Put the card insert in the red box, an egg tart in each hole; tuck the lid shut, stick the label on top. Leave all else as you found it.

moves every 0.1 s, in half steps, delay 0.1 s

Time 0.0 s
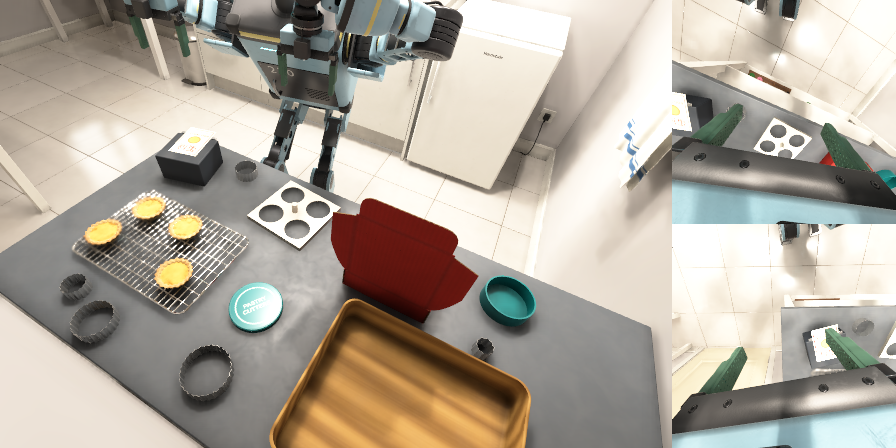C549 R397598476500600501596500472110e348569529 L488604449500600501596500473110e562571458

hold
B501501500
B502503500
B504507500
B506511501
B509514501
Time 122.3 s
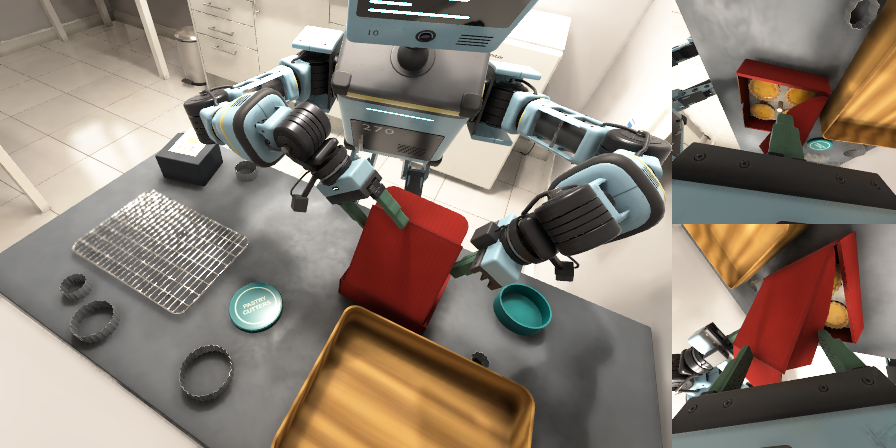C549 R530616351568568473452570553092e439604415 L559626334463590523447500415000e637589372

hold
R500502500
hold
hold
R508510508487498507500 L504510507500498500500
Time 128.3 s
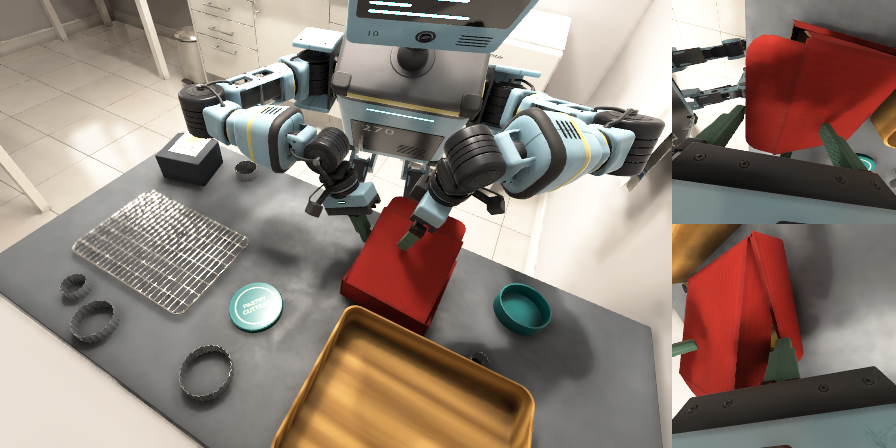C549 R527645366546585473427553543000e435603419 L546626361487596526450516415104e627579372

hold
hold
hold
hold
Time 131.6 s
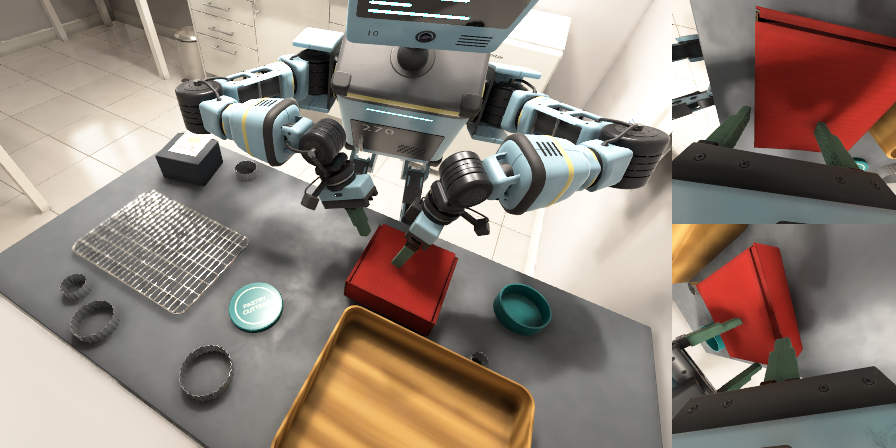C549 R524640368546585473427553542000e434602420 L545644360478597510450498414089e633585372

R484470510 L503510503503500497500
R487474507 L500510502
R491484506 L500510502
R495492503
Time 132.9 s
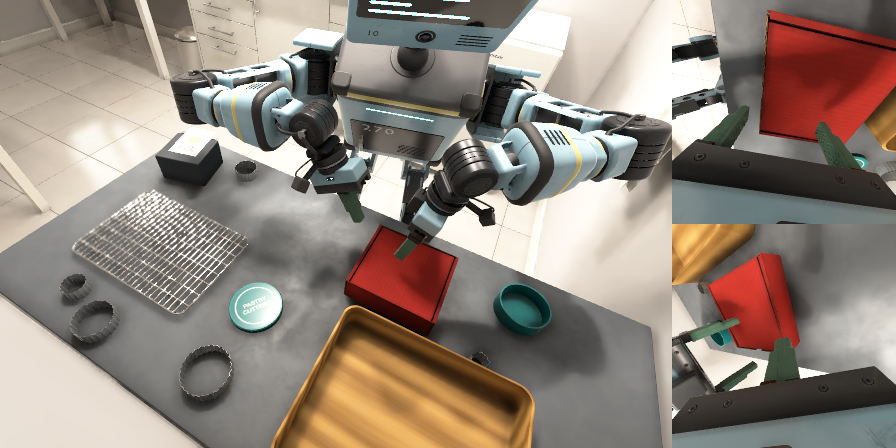C549 R521634370546585473427553542000e430599424 L546636360479597512450500413093e633582373

hold
hold
hold
R476500520497502497532e474500531
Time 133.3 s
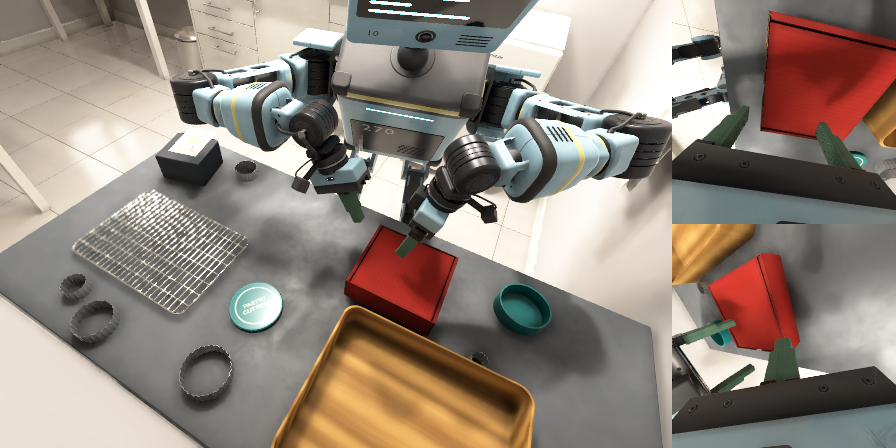C549 R521634370546585473427553542000e431599424 L546635360479597513450501413093e632581373

R448500543493502496500e447504566
R422498563490504492500e431514600
R410498574489506490500e427520628
R405500578489506490500e435518646
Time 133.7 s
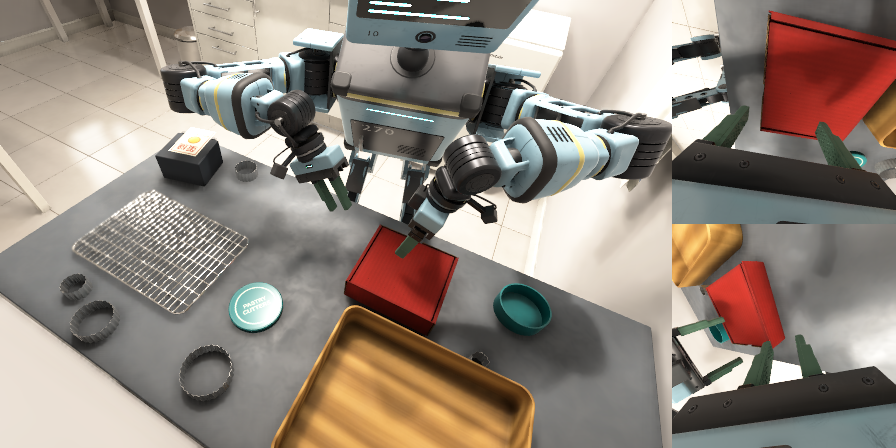C549 R508633380549581467430559541032e421600436 L546635360479597513450501413093e633581373

R407498577490504492500
R407498579491506490500
R406500581493506489500
R406498581495510489500
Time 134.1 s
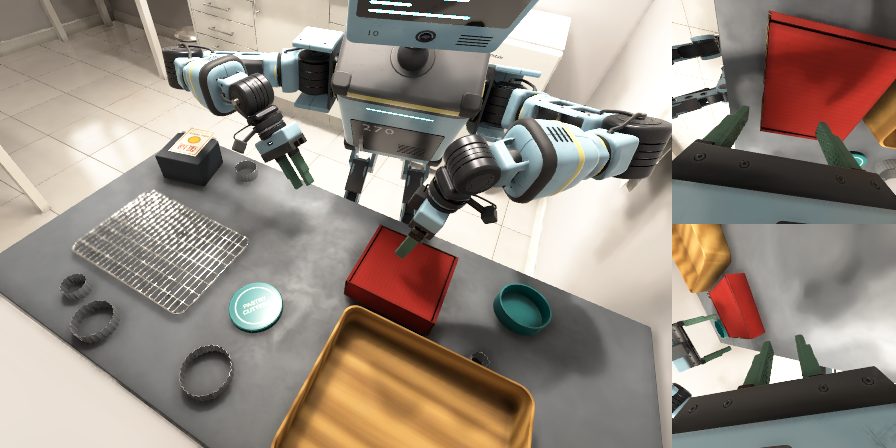C549 R488633397553574459437567540032e409604470 L546635360479597513450501413093e633581373

R406496581497512488500
R406496583503516485500e544502662
R408496583509518484500e554508644
R409496585514522482500e560510626
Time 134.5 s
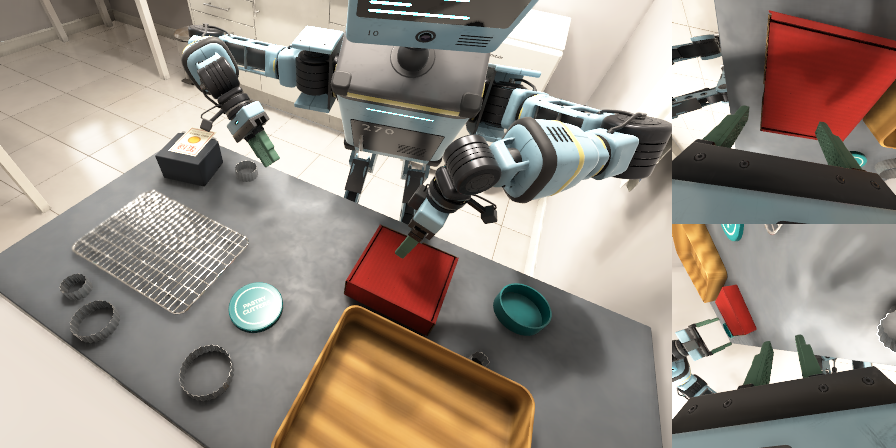C549 R468632414556569453448573546032e413605508 L546635360479597513450501413093e633581373

R409496587520526479500
R412494590521530477500
R412496590523532474500
R412494590520530473500
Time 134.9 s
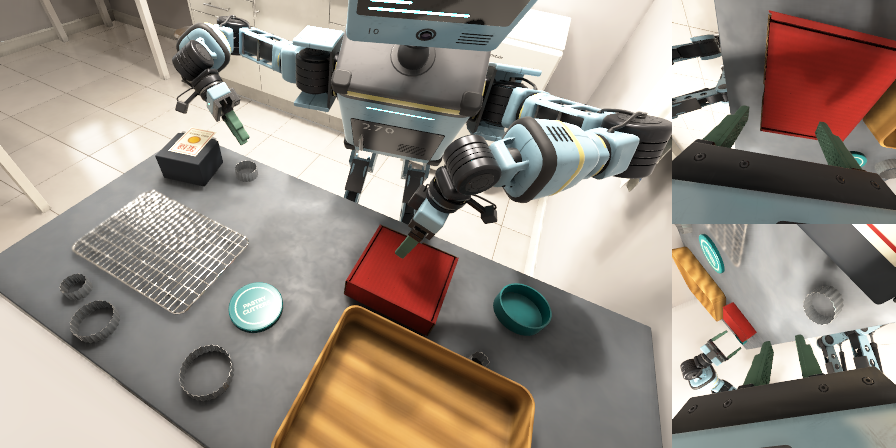C549 R449631433556566451471572563032e427606533 L546635360479597513450501413093e632581373

R412494590514526472500
R414494588503522470500
R415496585497520470500e535522527
R419506576491516471500
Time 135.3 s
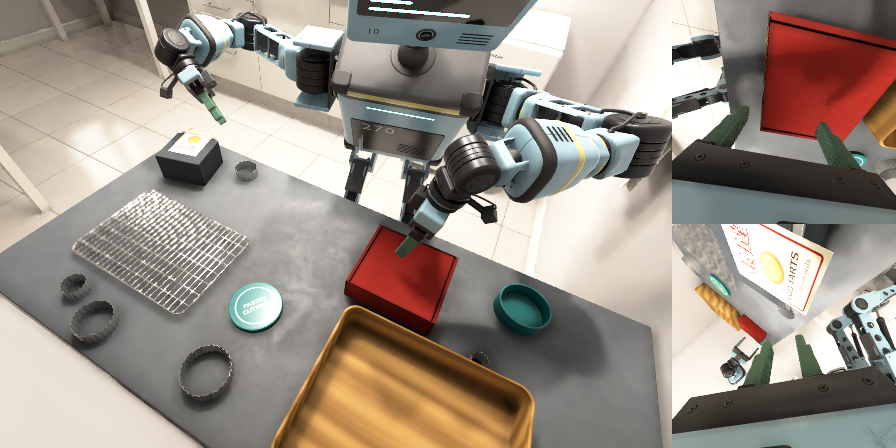C549 R431629451560557444499571571032e439607545 L546635360479597513450501413093e632581373

R428518560490512474500
R450538524494508483500e492528492
R475552489e484542483
R492540481e487536487
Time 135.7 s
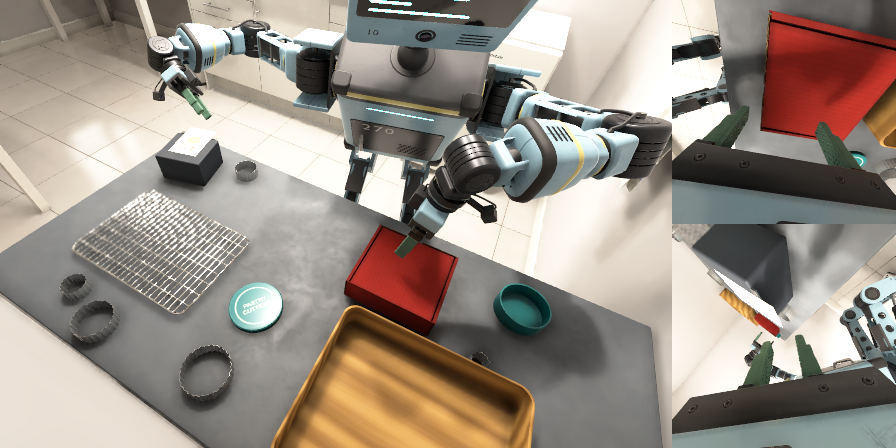C549 R418634461563544436516574566032e441613547 L546635360479597513450501413093e632581373

R498518490502500500500e494514493
R500504498e498500499
Re500498500
hold
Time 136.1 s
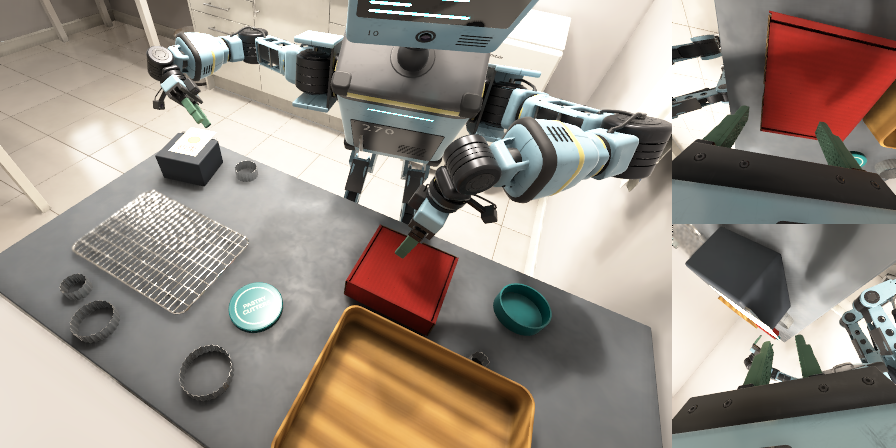C549 R417638459563544436517573566032e440617545 L546635360479597513450501413093e632581373

hold
R500500482
R499500461
R495500454
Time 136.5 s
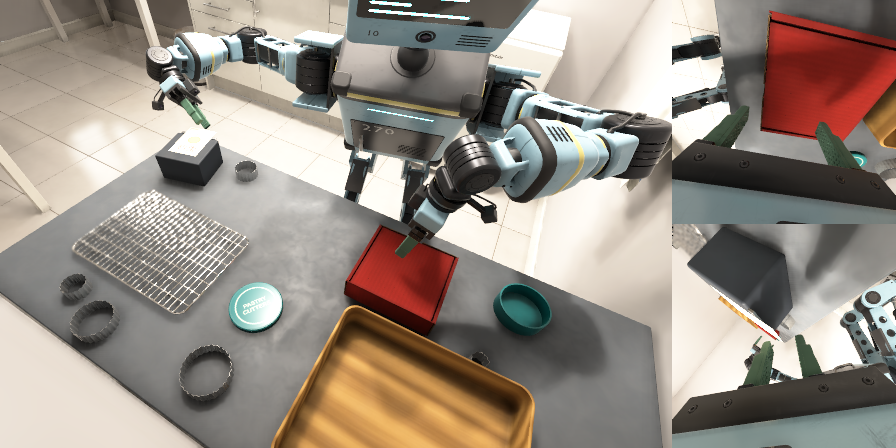C549 R417638456563544436516573566032e439617544 L546635360479597513450501413093e632581373

R493498463500500500468
R496488482
R500476498
R501480504
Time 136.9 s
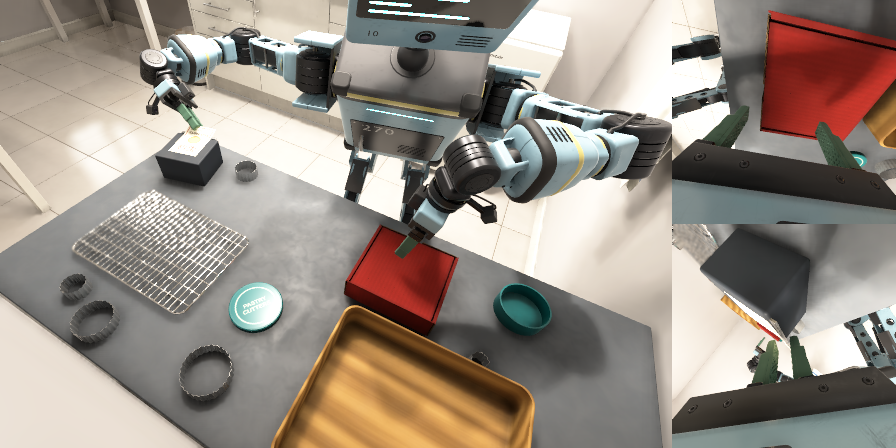C549 R416636450563544436516573566011e434616540 L546635360479597513450501413093e632581373

hold
hold
hold
hold
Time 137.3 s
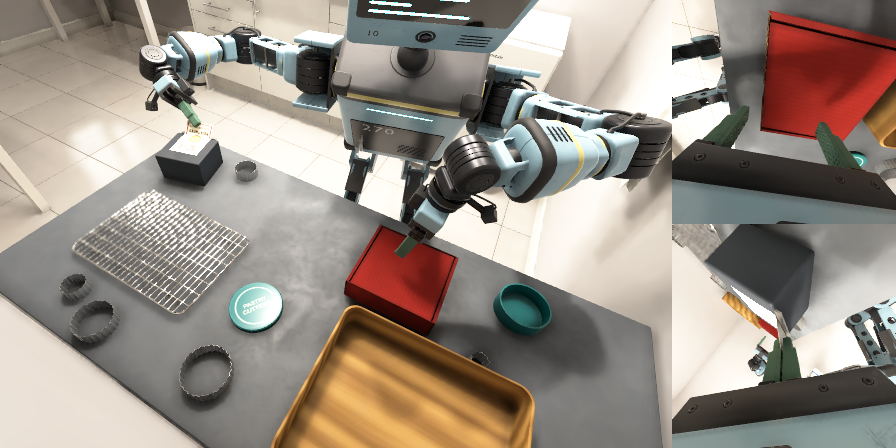C549 R416634450563544436516573566000e435616541 L546635360479597513450501413093e632581373

R505492519 L513470487497500495500
R509480539 L527438473493500489500
R513460546 L539410464491500486500
R513444538498500500500 L546398459490500484500
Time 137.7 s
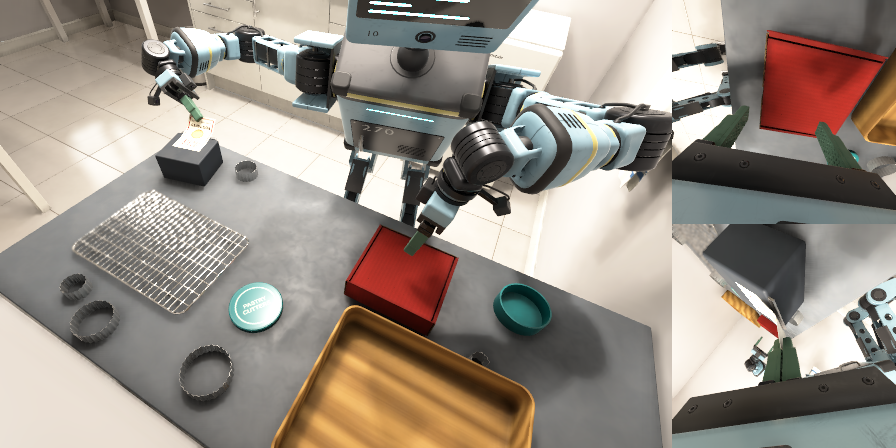C549 R417631456563544436517573566000e437616543 L549626357484598510450500413093e632578374

R514426525495498503500 L547392454490500482500
R517412510489496507500 L545398457490500482500
R530412479477496516500 L537418465492500485500
R547422446468494522500e488540484 L525444476494500491500
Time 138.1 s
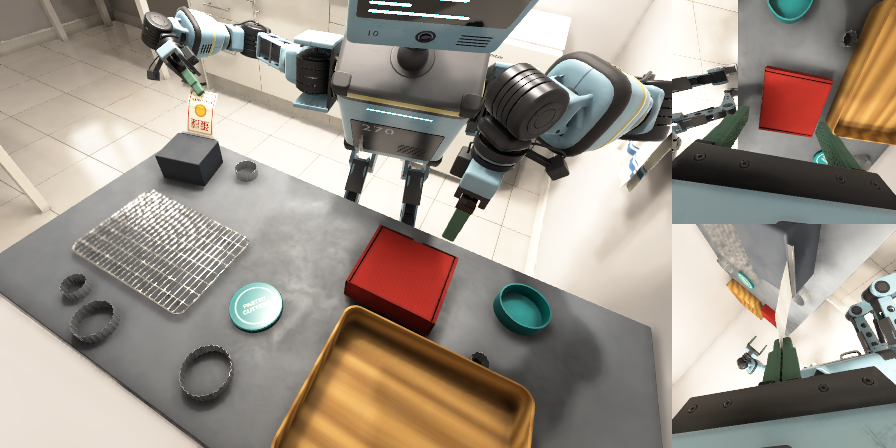C549 R421615460562543434512578562000e440614546 L559604347497600502450500414093e630568378

R562446422475496516500e478538476 L513472487497500495500e492480510
R569472410489500507500e474512475
R574490403498504500500
R578500402501504498500 L500502500
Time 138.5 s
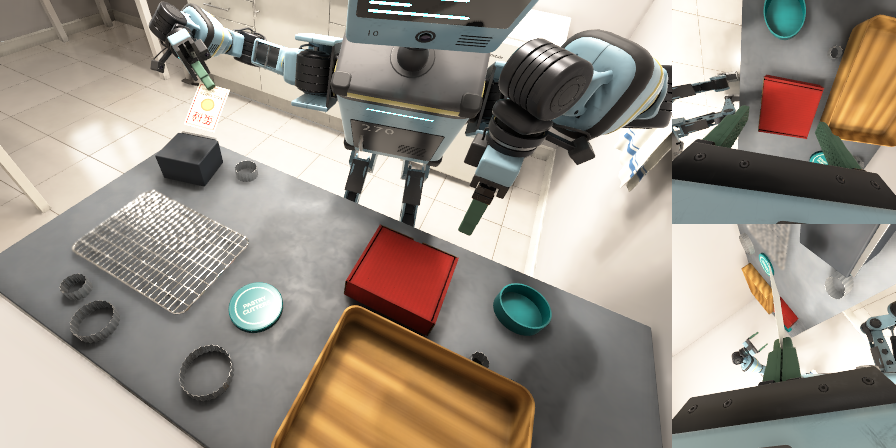C549 R435605443559539429503586550000e436619542 L562599345500600500450500414093e628563380

R578506402507506496500
R576508402509506494500
R576508402509506494500
R576508402509508494500
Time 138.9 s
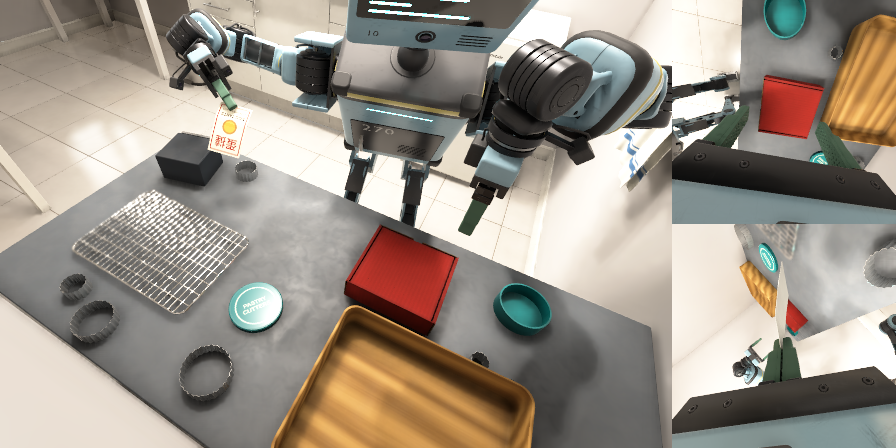C549 R452606422557541429507584554000e428613534 L562599345500600500450500414093e628563380

R578508404509508494500
R581508405507508494500
R585508408507508494500
R588508412507506494500
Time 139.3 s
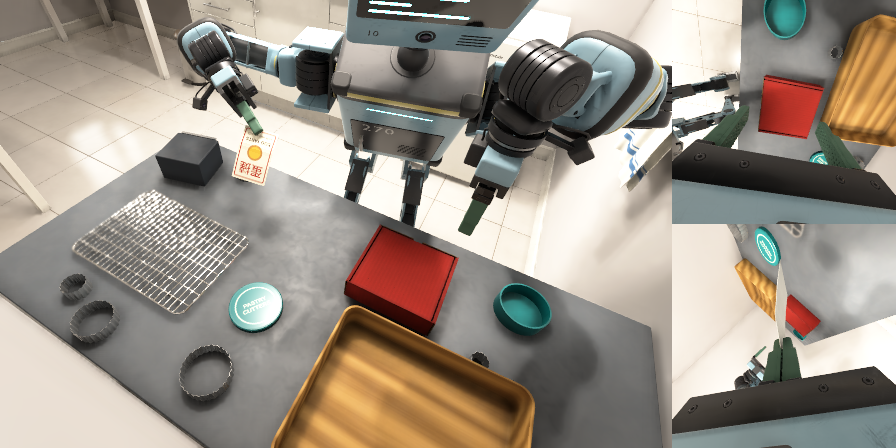C549 R469607402555544429513580559000e416604515 L562599345500600500450500414093e628563380

R591508413507506494500
R592506417505508495500
R596506420503510495500
R599506424503510495500e513506335
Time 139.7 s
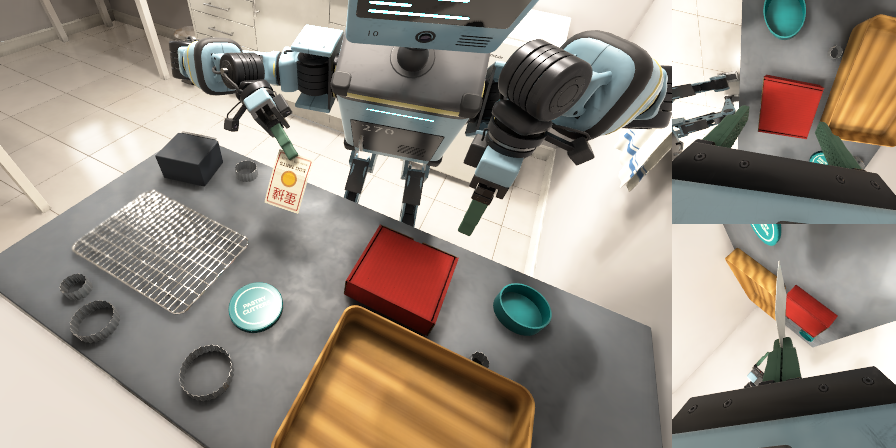C549 R489609385554545429518577562000e408605482 L562599345500600500450500414093e628564380

R602506427503508495500e532498338
R603506429501508498500
R605506430501510498500
R605506432501510496500
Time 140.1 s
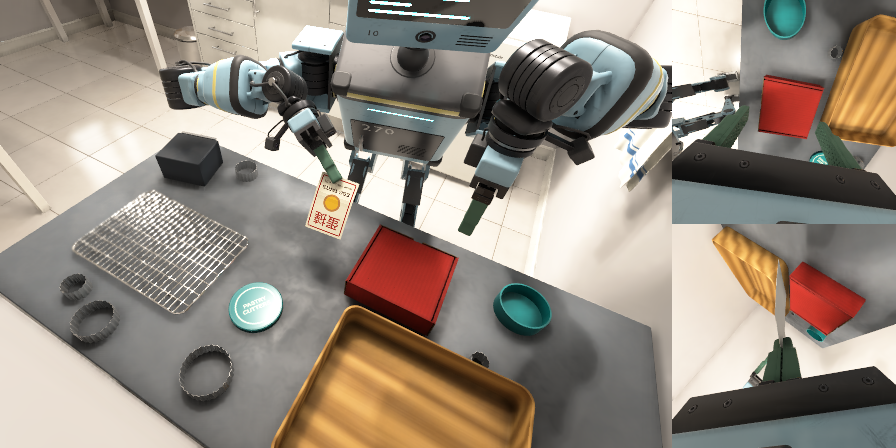C549 R511609370551545426523575562000e415605447 L562599345500600500450500414093e628563380

R603506433501508496500
R603508433501508498500
R600510434501508498500e595496406
R593516439501508498500
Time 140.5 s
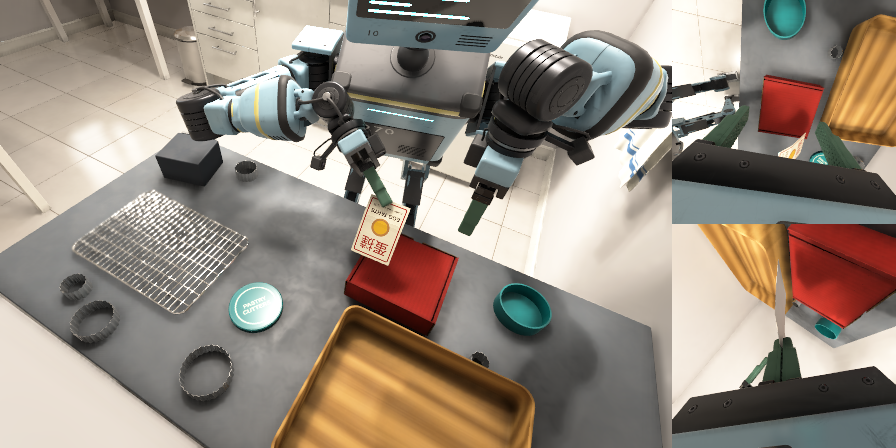C549 R533610357548544424529574561000e433607420 L562599345500600500450500414093e628563380

R562534457
R532550478
R508540490500502500500
R501518498
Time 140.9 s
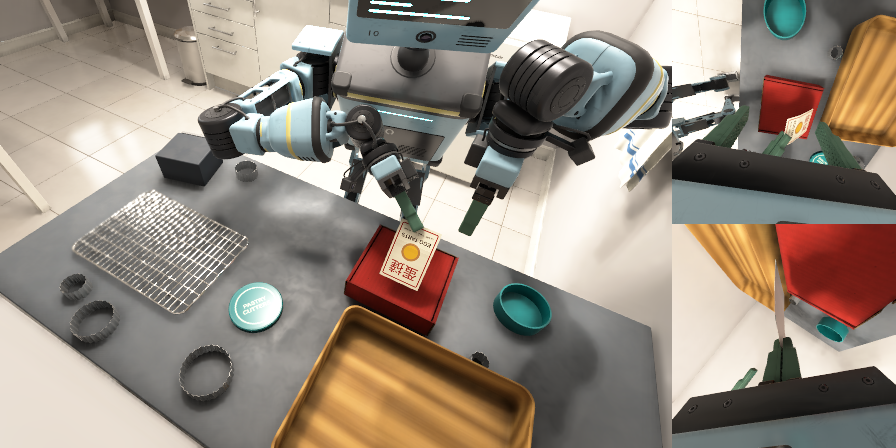C549 R545617349546544423531573561000e447609410 L562599345500600500450500414093e628563380

hold
hold
hold
R506524501
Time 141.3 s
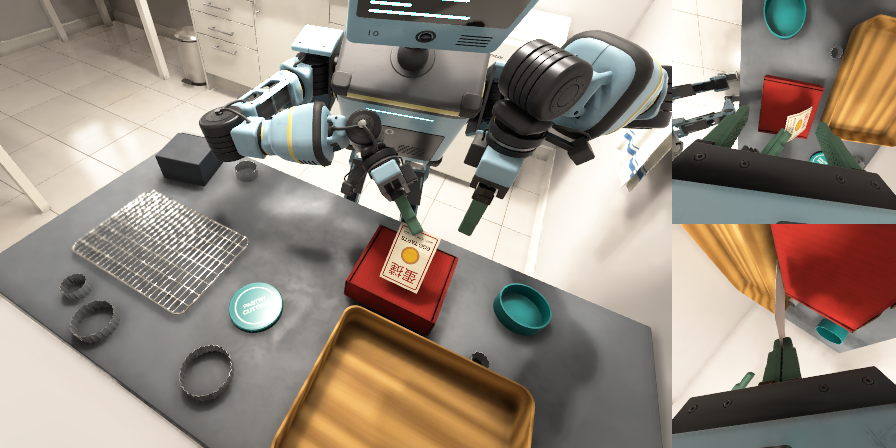C549 R545618349546544423532573560000e447611409 L562599345500600500450500414093e628563380

R513546503
R517550512
R518544523
R515546527
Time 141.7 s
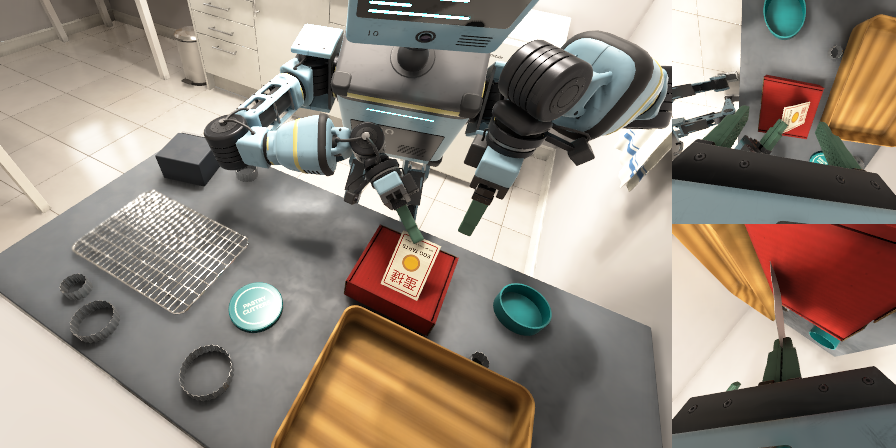C549 R548627351546544423532573560000e449616409 L562599345500600500450500414093e628564380

R514548524e507530503
R510550518e505530503
R507546513500500500516e503530505
R500524502e501516504
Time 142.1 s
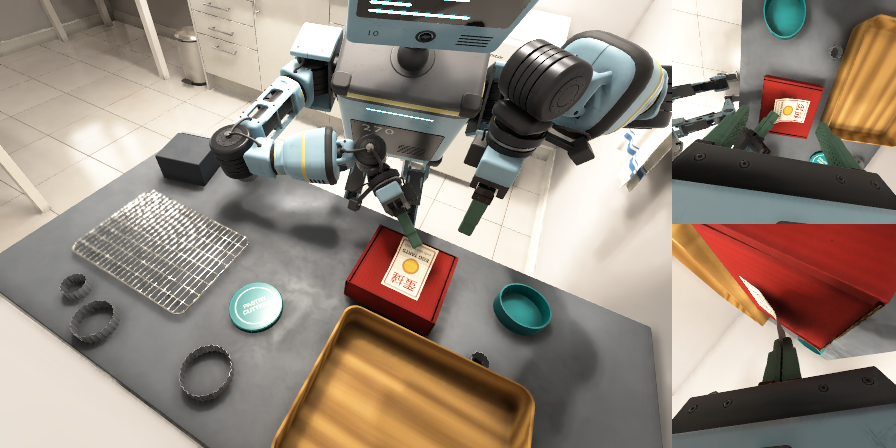C549 R551637356546544423532573560001e450623410 L562599345500600500450500414093e628563380

R497498495e498498500 L498502499500502500460
R496492493e498492499 L484524493500510500460
L466546485500520500460
L450568479500530500460
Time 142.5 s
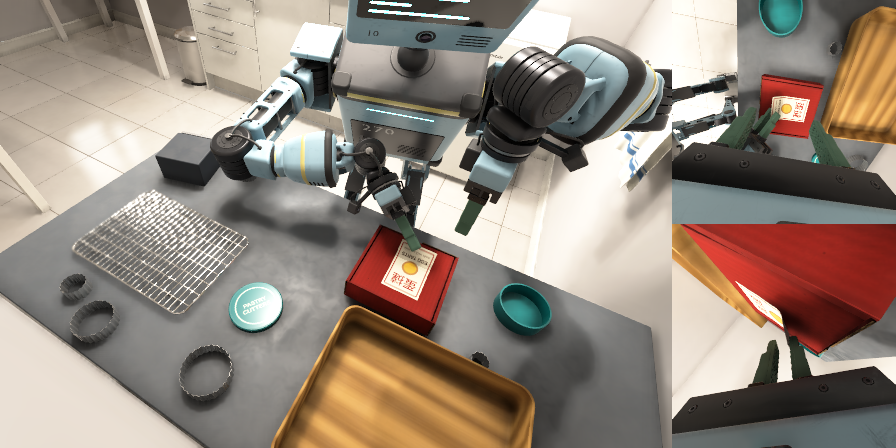C549 R550638355546544423532573560016e450624410 L560602344500600501445500416068e627564379

L439582477500536500460
L436588474500538500460
L436588474498538500468
L439586477498536500500
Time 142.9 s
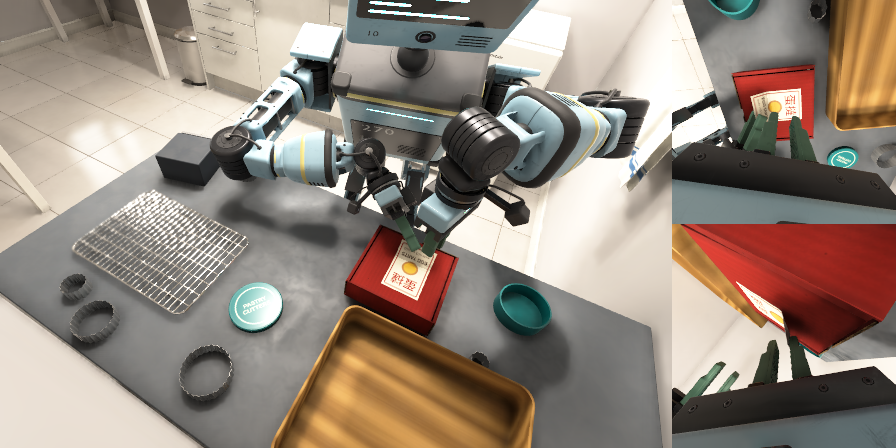C549 R550638355546544423532573560016e450624410 L547620339500600501425501434010e617573374

L449582485500532500500
L473574500500520500500
L495564514498510500500
L506548515
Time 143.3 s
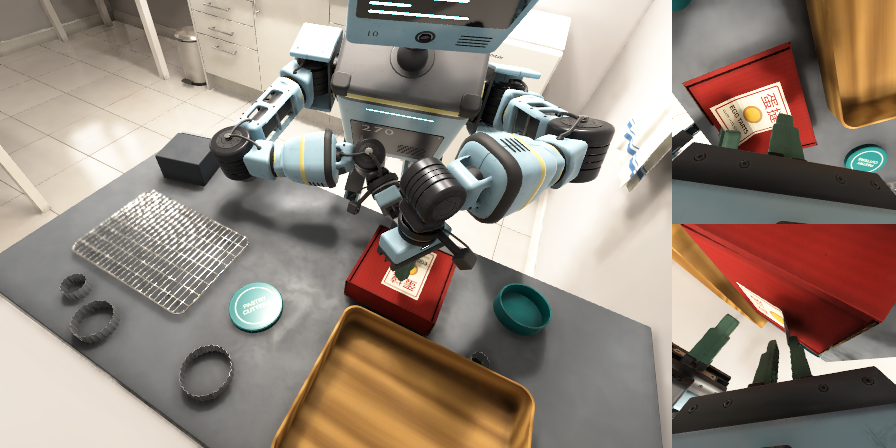C549 R550638355546544423532573560016e450624410 L538637337501600501414501450000e608583370

L507536513
L504530507
L502526501
L500514500
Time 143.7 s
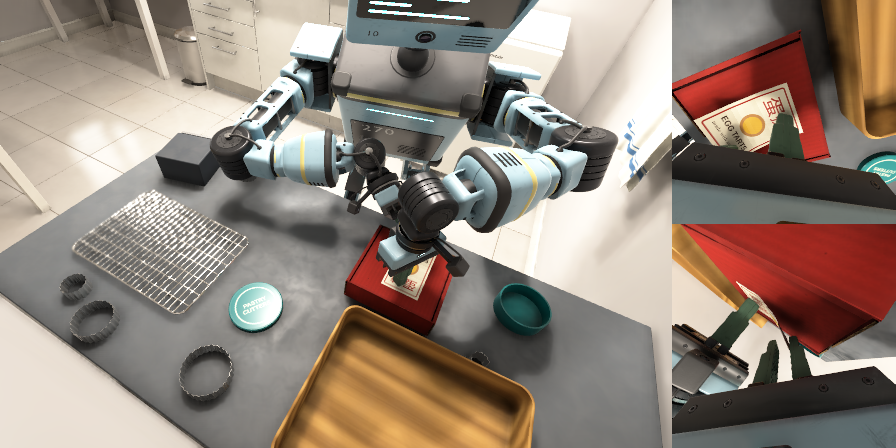C549 R550638355546544423532573560016e450624410 L539645339500600500413500450000e611586369

hold
hold
hold
hold
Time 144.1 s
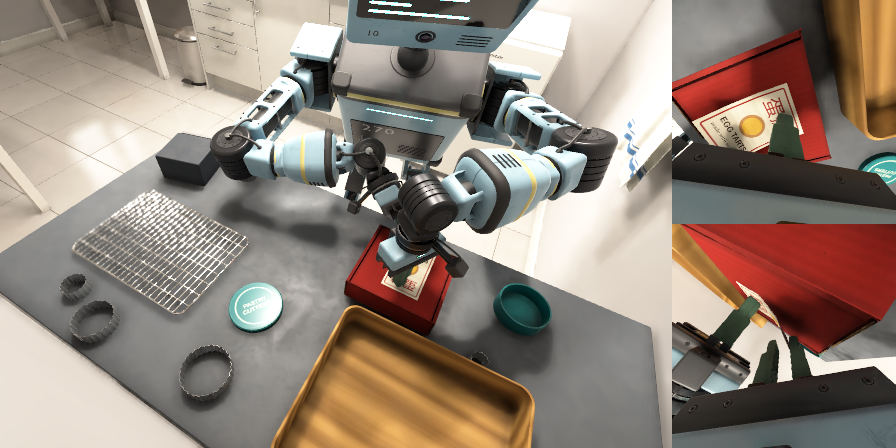C549 R550638355546544423532573560016e450624410 L539645339500600500413500450000e611587369

R510498518
R521494538
R527492547
R523488544500500500540
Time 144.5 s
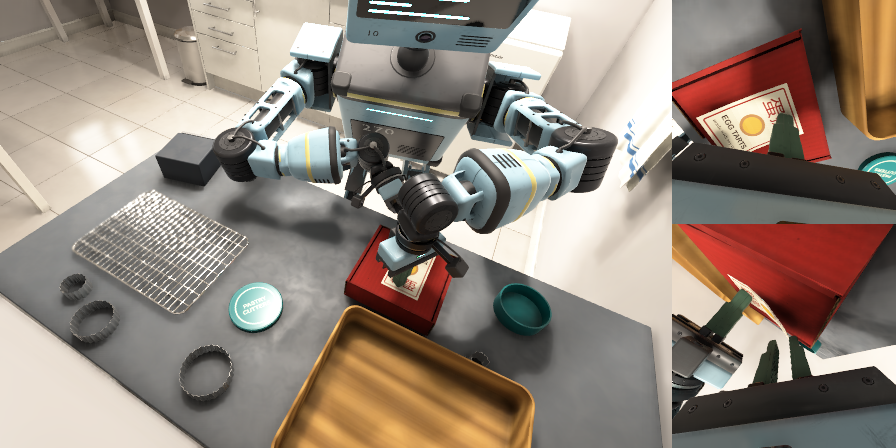C549 R553637361546544423532573560016e452625409 L539645339500600500413500450000e611587369

R513470540502500501540
R496452536508498506540
R459450536518490514536e461428509
R423456539527484520500e426418534
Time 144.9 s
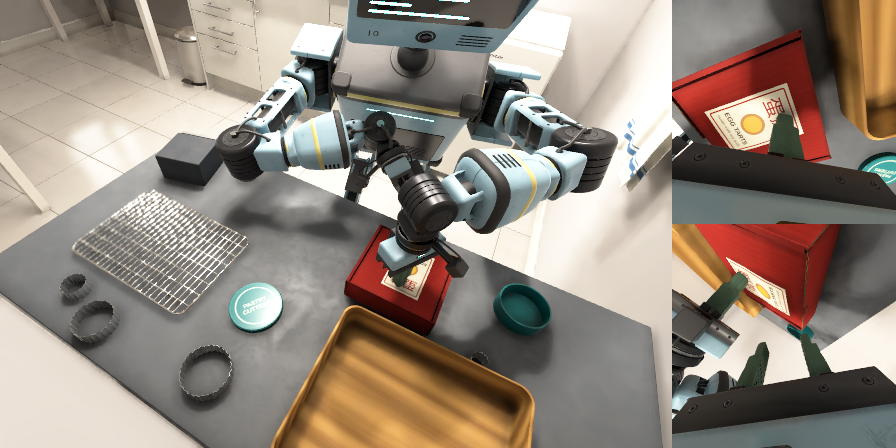C549 R554630370545548425528572564052e455621407 L539645339500600500413500450000e611587369

R405460541534482523500e415420551
R407462542534480523500
R424466536528482516500
R442474526521486512500
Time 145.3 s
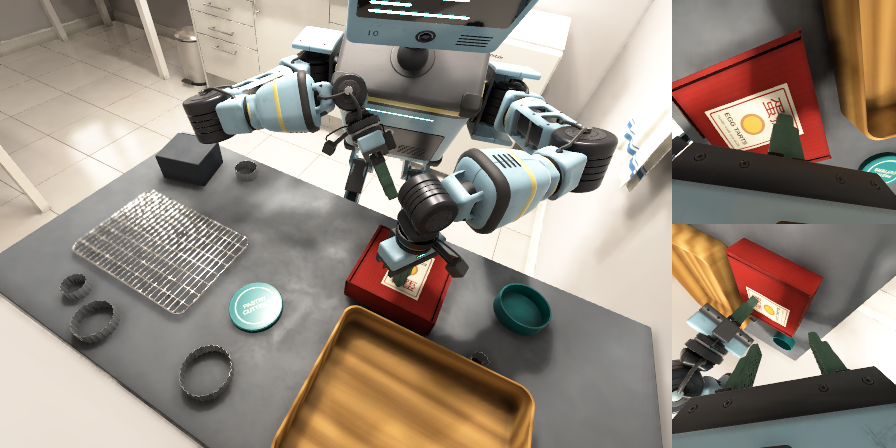C549 R535621378544570444508559581066e439605416 L539645339500600500413500450000e611587369

R466486514512492507500
R487494505
R496500499502500501500
hold
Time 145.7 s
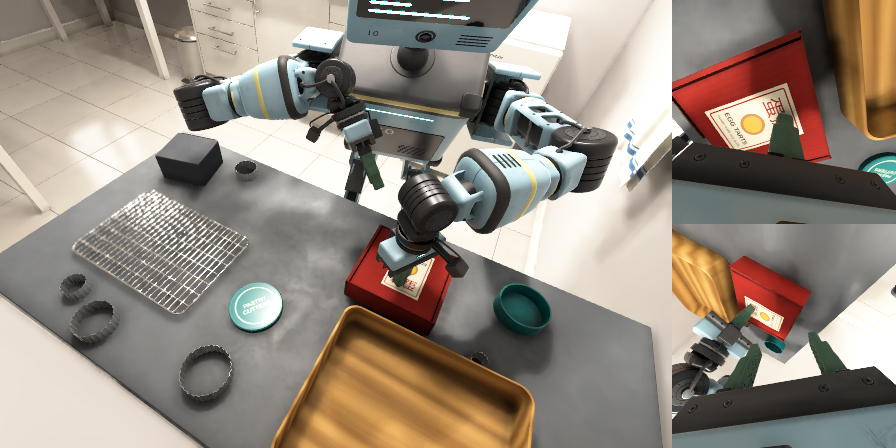C549 R528618381544576452501553585066e433601421 L539645339500600500413500450000e611587369

hold
hold
L500496500
L503486503
L514482524e522478505
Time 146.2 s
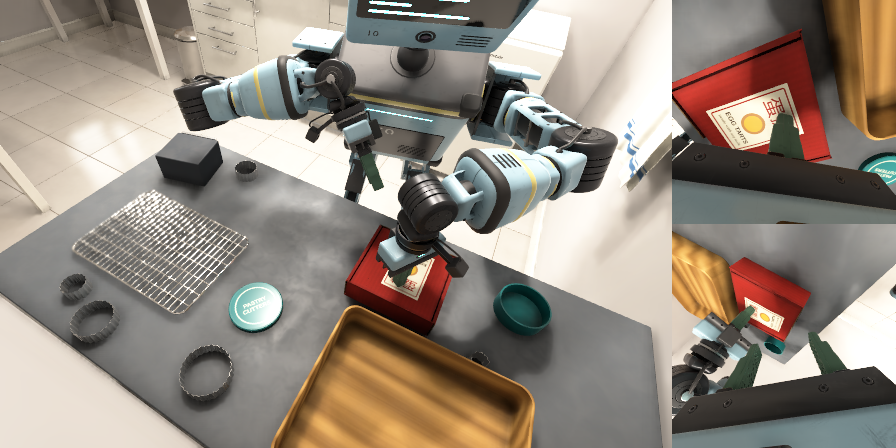C549 R528619381543577453501552585066e433601421 L539644339500600500413500450000e611587369

L526490541
L525500537
L515508521
L504516509
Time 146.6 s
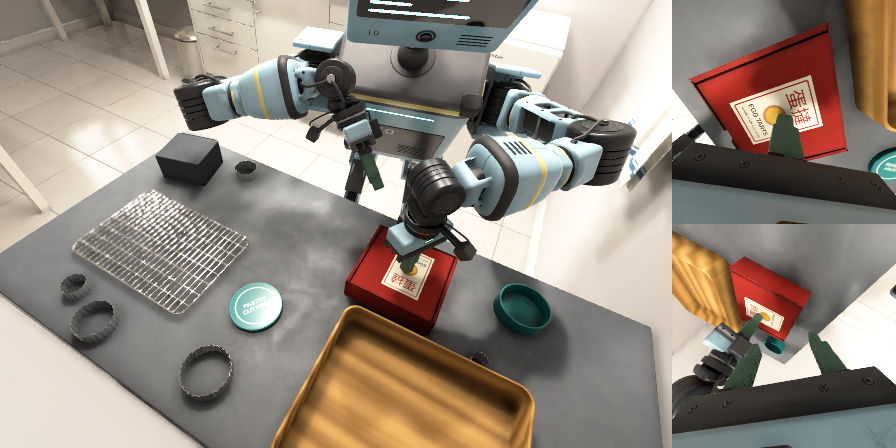C549 R528618381543577453501552585066e433601421 L544643346500600500413500450000e617583370

L501520504
L500514500
L500504500
L500494500
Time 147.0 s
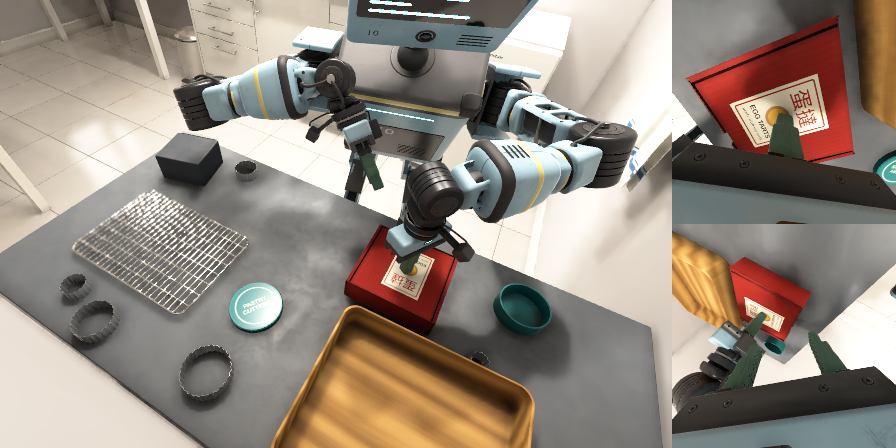C549 R528618381543577453501552585066e433601421 L544645347500600500413500450000e618584370

L503482503
L514476524
L525482546
L522500542
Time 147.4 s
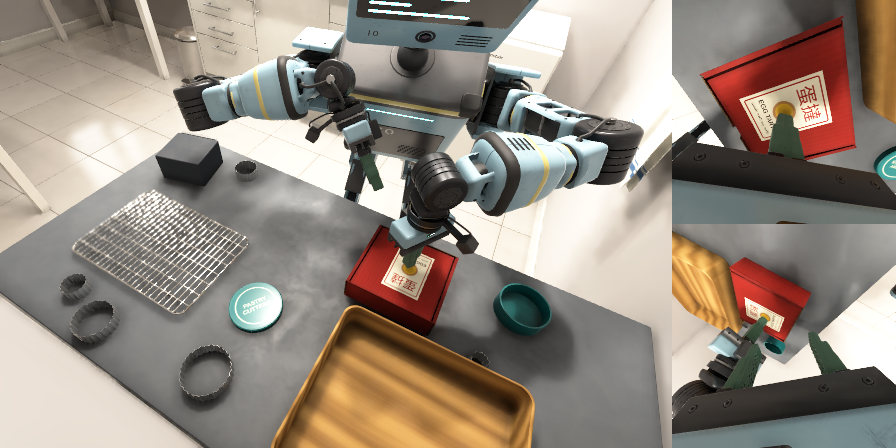C549 R528619381543577453501552585066e433601421 L546642351500600500413500450000e620583370

L514516524
L506526509
L500524502
L500514500
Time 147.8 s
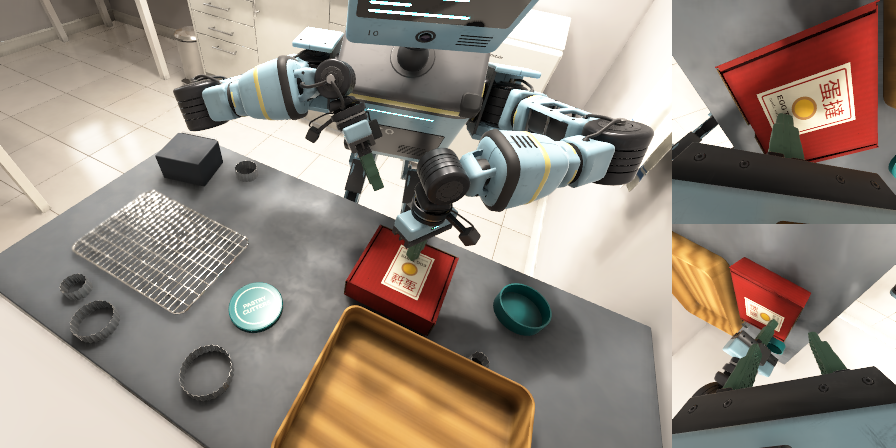C549 R528619381543577453501552585066e433601421 L548645355500600500413500450000e624583371

L500502500500500500540
L500482500500500500540
L500456500500500500540
L500428500500500500540
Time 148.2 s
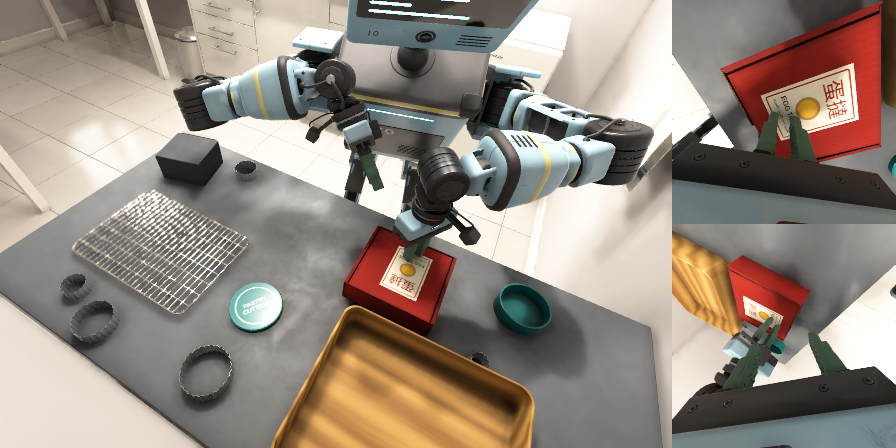C549 R528619381543577453501552585066e433601421 L548643355500600500413500450025e625583371

L499416502502500500534
L498420500e495458515
L500436500
L500460500
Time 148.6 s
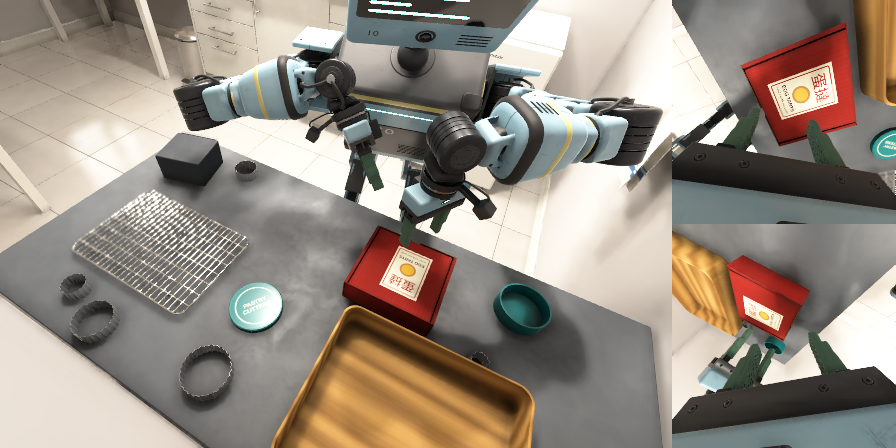C549 R528618381543577453501552585066e433601421 L548626355500600500413500450066e624576373

L500484500
hold
hold
hold
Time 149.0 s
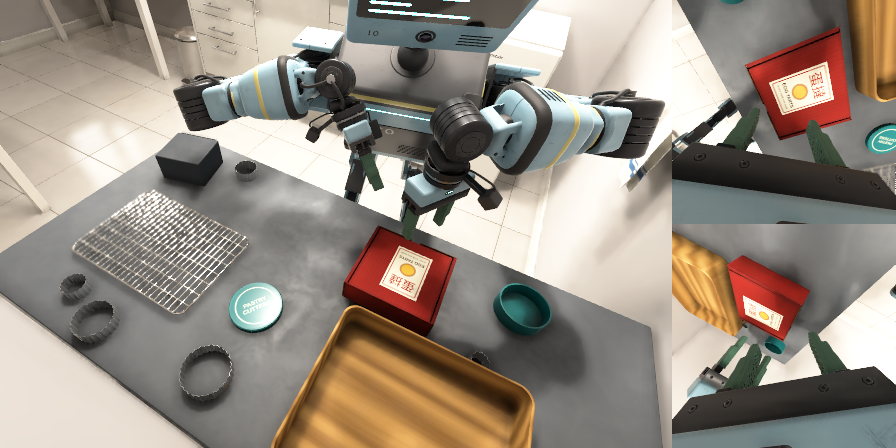C549 R528619381543577453501552585066e433601421 L548623355500600501413501450066e623573374

hold
hold
hold
hold
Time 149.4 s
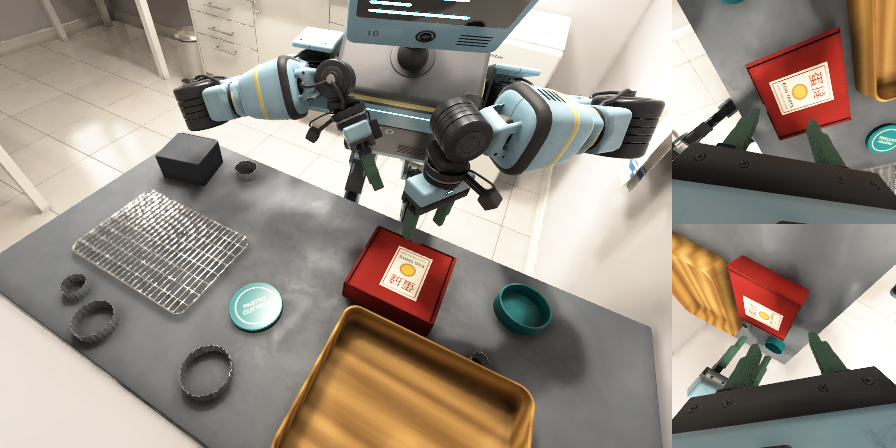C549 R528619381543577453501552585066e433601421 L548623355500600501413501450066e623573374

hold
hold
hold
hold
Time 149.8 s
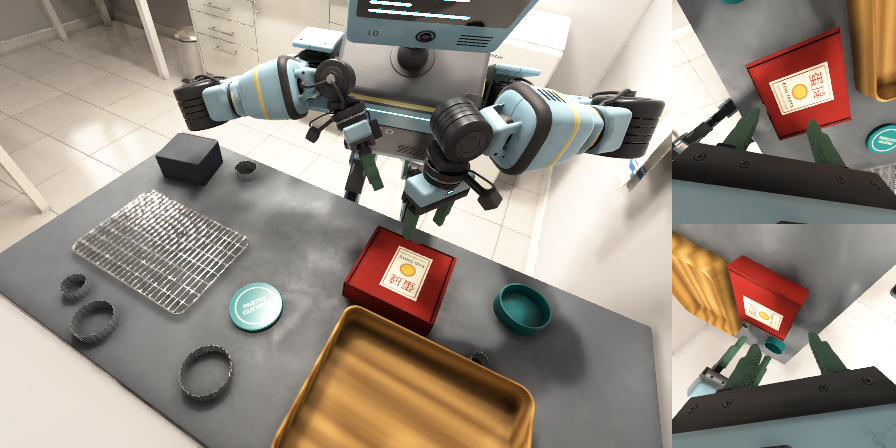C549 R528619381543577453501552585066e433601421 L548623355500600501413501450066e623573374

done
